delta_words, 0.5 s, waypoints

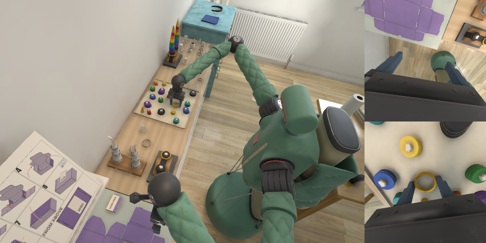R 62 1083 1049, 1 100 0, -96 1 28, 56. L 7 753 213, 0 100 0, 23 0 97, 110. Base. Camera 1102, 8 77 63, 100 -10 0

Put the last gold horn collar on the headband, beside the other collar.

R left 4 up 40 near 33 tipaway 0 close 10 L away 1 B500500500
